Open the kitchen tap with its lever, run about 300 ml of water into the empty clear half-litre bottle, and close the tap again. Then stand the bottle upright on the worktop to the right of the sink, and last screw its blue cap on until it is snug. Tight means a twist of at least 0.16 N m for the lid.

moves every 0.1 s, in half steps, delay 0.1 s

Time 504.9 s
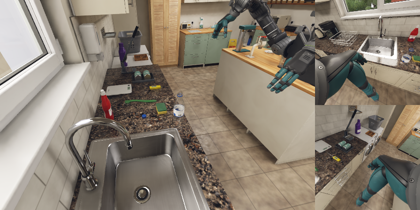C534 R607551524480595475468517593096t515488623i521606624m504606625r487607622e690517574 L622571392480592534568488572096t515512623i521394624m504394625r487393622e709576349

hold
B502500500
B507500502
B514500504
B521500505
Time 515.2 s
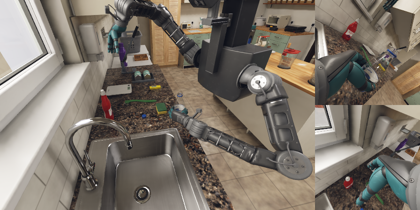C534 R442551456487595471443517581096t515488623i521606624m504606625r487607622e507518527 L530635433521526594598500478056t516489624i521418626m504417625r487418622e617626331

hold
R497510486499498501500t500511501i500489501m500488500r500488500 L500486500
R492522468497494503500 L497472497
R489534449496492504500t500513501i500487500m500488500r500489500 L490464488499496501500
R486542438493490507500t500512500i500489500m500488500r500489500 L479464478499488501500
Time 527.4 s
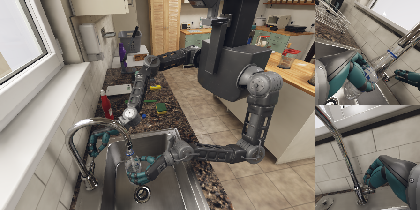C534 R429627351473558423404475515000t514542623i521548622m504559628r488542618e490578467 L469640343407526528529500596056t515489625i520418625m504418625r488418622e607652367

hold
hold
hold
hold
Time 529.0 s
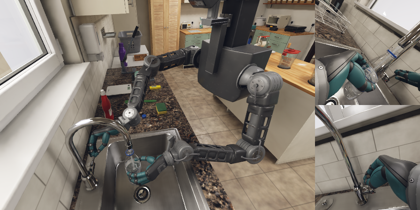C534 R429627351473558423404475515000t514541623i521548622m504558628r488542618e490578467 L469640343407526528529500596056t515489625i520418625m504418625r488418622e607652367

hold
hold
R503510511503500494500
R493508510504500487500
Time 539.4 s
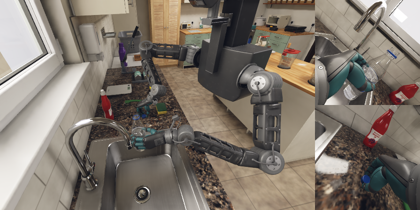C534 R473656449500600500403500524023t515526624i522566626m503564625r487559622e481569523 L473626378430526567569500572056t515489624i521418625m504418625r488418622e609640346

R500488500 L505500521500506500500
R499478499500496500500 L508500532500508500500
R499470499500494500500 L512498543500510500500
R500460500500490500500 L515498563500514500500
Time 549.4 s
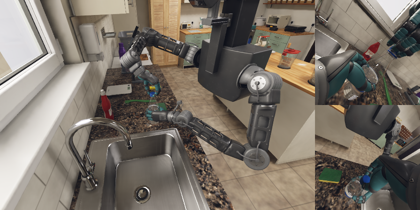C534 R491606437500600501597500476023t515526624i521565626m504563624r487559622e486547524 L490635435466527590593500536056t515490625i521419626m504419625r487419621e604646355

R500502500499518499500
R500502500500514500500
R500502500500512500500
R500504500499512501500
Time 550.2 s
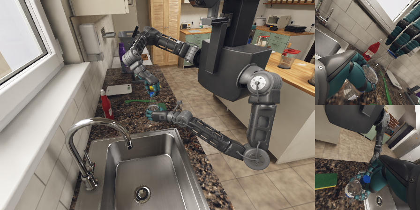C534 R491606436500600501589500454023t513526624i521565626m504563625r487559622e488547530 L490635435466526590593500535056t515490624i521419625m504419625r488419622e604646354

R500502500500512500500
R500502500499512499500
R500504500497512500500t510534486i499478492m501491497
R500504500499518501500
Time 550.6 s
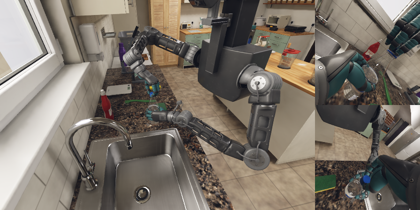C534 R491606436500600501584500446023t512527624i521565626m504564625r487559622e488547532 L490635435466526590594500535056t515490624i521419625m504419625r488419622e604646354

R499502499500528500500
R500502500500528500500
R500502500500520500500
R500500500500500500500 L500500500500500500500
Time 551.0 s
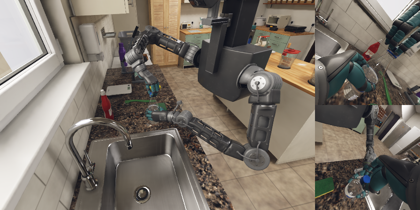C534 R491606436500600500574500433022t513527624i523564626m504564625r487559622e490547536 L490635435466526590594500535056t515490624i521419625m504419625r488419622e604646354

hold
Rt511533486i497478491
hold
hold
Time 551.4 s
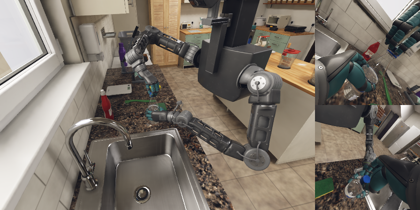C534 R491606436501600500575500434022t513527624i523564626m504564625r487559622e490547536 L490635435466526590594500535056t515490624i521419625m504419625r488419622e603645354

hold
R500502500500504500500t512533486
R500502500500510500500
R500502500501514501500
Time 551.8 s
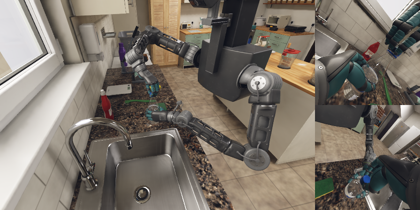C534 R491606436501600500574500433022t513527624i522564625m504564625r487559622e490547536 L490635435466526590594500535056t515490624i521419625m504419625r488419622e603645354

R500502500501514501500
R500502500500512500500
R500504500500510500500
hold
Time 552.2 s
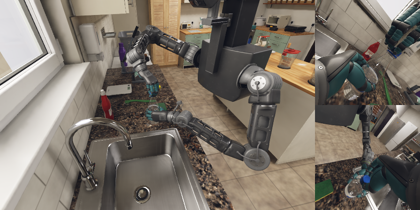C534 R491606436501600500568500427022t514527624i522564625m504564625r487559622e491546538 L490635435466526590594500535056t515490624i521419625m504419625r488419622e603645354

R500500500500498500500 L500500500500500500500
hold
hold
Rt512534486
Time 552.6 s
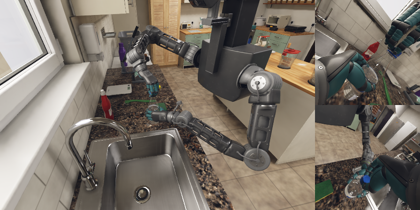C534 R491606436501600500568499427022t514527624i522564625m504564625r487559622e491547538 L490635435467526591594500534056t515490624i521419625m504419625r488419622e603645353

hold
Rt508523493i498485495m500493498 Lt502482498i500510499m500506499r500503500
Rt502506499i499496499m500498500 Lt500496500i500502500m500501500r500501500
Rt500499500i500501500m500502500r500502500 Lt500501500i500498500m500498500r500498500
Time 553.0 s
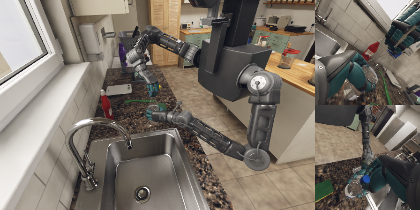C534 R491606436501600500568499427023t515527624i522565625m504564625r487559622e491547538 L490635435467526591594500534056t515490624i521419626m504419625r488419622e603645353

Rt500497500i500504500m500504500r500504500 Lt500503500i500496500m500496500r500496500
Rt501495500i500507500m500507500r500509500 Lt500506500i500493500m500493500r500493500
Rt502483499i500519499m500518499r500519500 Lt500518499i500482500m500483500r500482500
Ri499517500m500516500 Li500483500m500483500r500483500
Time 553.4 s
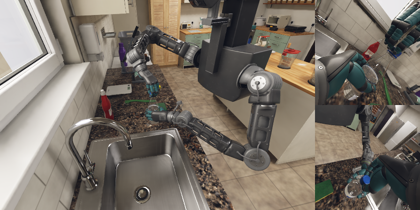C534 R491606436501600500568500427031t514523624i522569626m504568625r487563622e491546538 L490635435467526590594500535064t515494624i521415626m504415626r488415622e603645354

Rt501490500i499511500r500513500 Lt500510499
Rr500509500 Lt500501500
hold
hold
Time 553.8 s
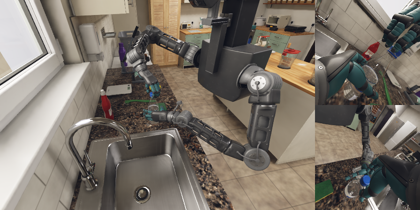C534 R491606436501600500568500426061t515508624i521585626m504584625r487582622e491546538 L490635435466526590594500535096t515509624i521398625m504398626r488398622e603645354

Rt500501500
R500496500
R500488500
R500478500
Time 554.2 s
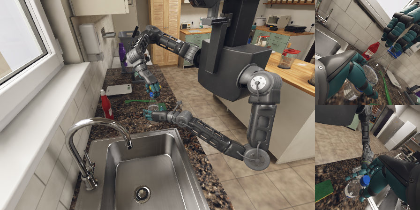C534 R491606436501600500568500426060t515509624i521585626m504584625r487585622e491546538 L490635435466526590594500535096t515508624i521398625m504398626r488398622e603645354

R500470503
R499460507 L501500496
R497452519 L505500488
R496448528 L509498478
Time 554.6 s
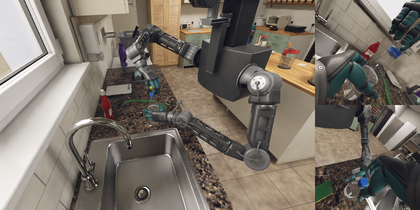C534 R491599437501600500568500427060t515509624i521585626m504584625r487585622e492545539 L490635435466526590594500535096t515508624i521398625m504398626r488398622e604645353

R496454534 L511498467
R496464531 L517496455
R495474526 L522494441
R497482519 L524490435
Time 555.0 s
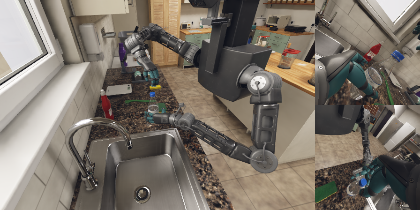C534 R490590444500600500568500426060t515509624i521585626m504584625r487585622e495544545 L493634428466526590594500535096t515508624i521398625m504398626r488398622e607641347

L521488438
R500498503 L518488451
L513492463
L510494474
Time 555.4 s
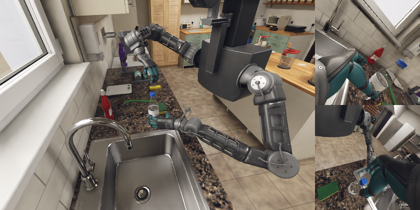C534 R490587446501600500568500426060t515509624i521585626m504584625r487585622e496544547 L497632415466527590594500535096t515508624i521398625m504398626r488398622e614632336

L507496487
hold
hold
hold
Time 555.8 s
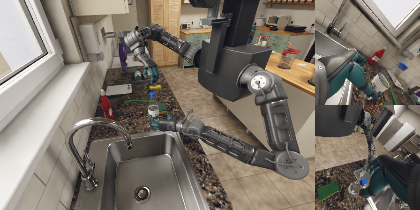C534 R490587446501600500568500426060t515509624i521585626m504584625r487585622e496544546 L499631412466526590594500535096t515508624i521398625m504398626r488398622e616628333

hold
hold
hold
hold
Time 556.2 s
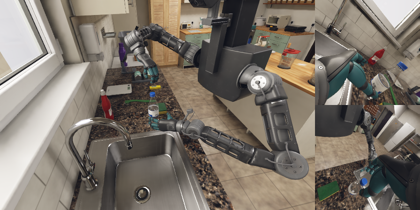C534 R490587446501600500568500426060t515509624i521585626m504584625r487585622e496544546 L499631412466526590594500535096t515508624i521398625m504398626r488398622e616628333

hold
hold
hold
hold
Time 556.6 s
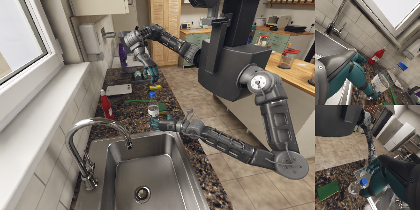C534 R490587446501600500568500426060t515509624i521585626m504584625r487585622e496544546 L499631412466526590594500535096t515508624i521398625m504398626r488398622e616628333

hold
hold
hold
hold
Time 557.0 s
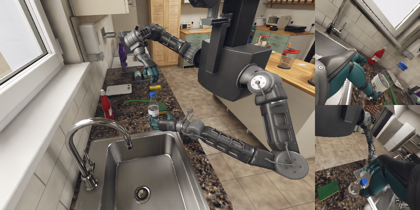C534 R490587446501600500568500426060t515509624i521585626m504584625r487585622e496544546 L499631412466526590594500535096t515508624i521398625m504398626r488398622e616628333

done
